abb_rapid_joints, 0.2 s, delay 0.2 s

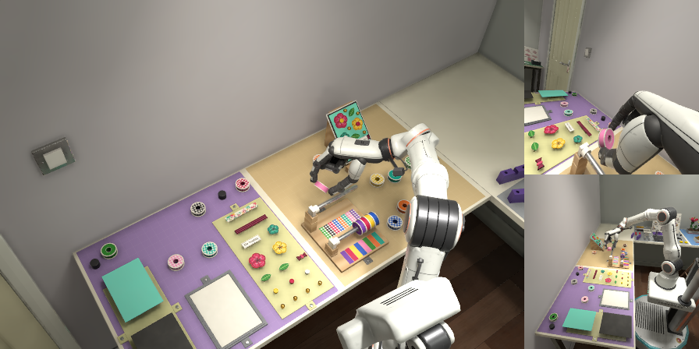R joints 38 19 99 33 98 -124, 576 -107 970, 4 52 -85, 74 56 38, 24, tips 21 35 176, 22 97 178, 9 64 89, -14 61 79, -31 60 72. Torso joints 384. Base. Camera -205 461 2147, 58 -27 -77, -43 -90 0
MoveAbsJ [38.0,19.2,99.0,33.5,98.4,-123.7], vmax, fine, tool0;
g_MoveTo 24.4;
Set_thumb [21.4,34.6,176.3];
Set_index [21.7,96.8,177.6];
Set_middle [9.4,63.9,89.3];
Set_ring [-14.2,61.2,79.2];
Set_little [-31.3,59.7,72.0];
Set_torso [383.7];
Set_base [0.0,0.0,0.0];

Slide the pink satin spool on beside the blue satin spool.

MoveAbsJ [49.4,28.8,91.2,25.5,112.4,-122.2], vmax, fine, tool0;
g_MoveTo 9.4;
Set_thumb [21.7,44.5,174.3];
Set_index [22.4,88.5,175.7];
Set_middle [9.4,63.3,89.6];
Set_ring [-14.6,60.9,79.3];
Set_little [-30.5,59.3,72.5];
Set_base [0.0,-0.1,0.0];
